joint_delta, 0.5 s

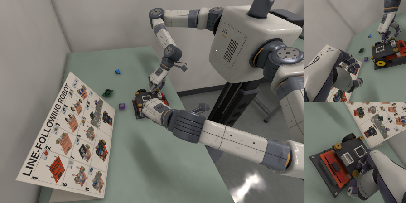R joints 81 37 -102 128 37 -70 76, 437 -43 69, 0 -1 -100, 90 44 -1, 16, tips 17 25 106, 17 69 108, 7 44 74, -10 40 66, -21 39 59. L joints 69 67 -70 103 121 -48 -48, 537 208 188, 13 -32 -94, -36 87 -34, 26, tips 15 -26 125, 24 -67 125, 7 -67 126, -10 -40 66, -21 -39 60. Torso joints 720. Base. Camera 646 549 657, -20 -65 -73, -97 25 4

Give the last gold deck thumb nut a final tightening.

R522534479487538625364501t500500500i500501500m500500500r500500500l500500499 L499500500500499500499499t500500500i500500500m500500500r500500499l500500500 T501 B500500500
